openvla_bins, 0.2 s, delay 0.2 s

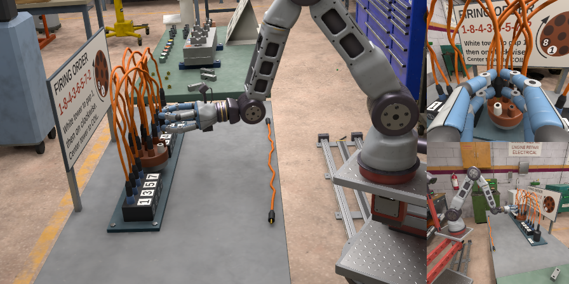R -139 -63 1506, -99 14 -4, -10 -43 90, 3, tips 19 -8 148, 18 11 148, -18 13 146, -18 -12 146. Base. Camera 773, -8 -90 -43

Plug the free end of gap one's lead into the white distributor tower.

128 128 128 127 128 128 0 128 128 128 128 128 128 128 128 128 128 128 128 128 128 128
